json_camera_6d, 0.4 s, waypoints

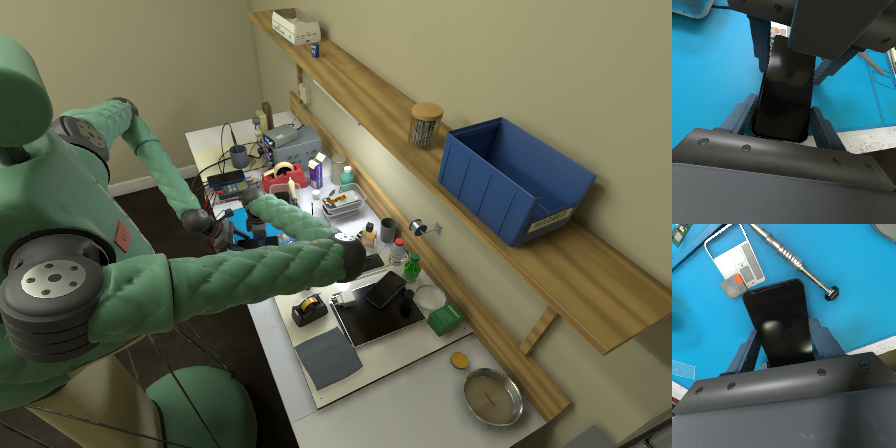R -277 70 1408, -1 72 69, 16 68 -71, 67. L -337 78 1405, 69 43 58, 16 69 -71, 73. Camera 1043, 1 -72 -70
{"right": {"position": [-0.277, 0.070, 1.408], "rotation": [0.986, -0.106, 0.125, 0.164, 0.685, -0.710], "gripper": 0.067}, "left": {"position": [-0.337, 0.078, 1.405], "rotation": [0.704, -0.582, -0.407, 0.163, 0.690, -0.705], "gripper": 0.073}}

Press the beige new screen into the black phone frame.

{"right": {"position": [-0.277, 0.070, 1.409], "rotation": [0.987, -0.105, 0.123, 0.162, 0.684, -0.711], "gripper": 0.082}, "left": {"position": [-0.336, 0.078, 1.405], "rotation": [0.704, -0.583, -0.406, 0.163, 0.689, -0.706], "gripper": 0.063}}
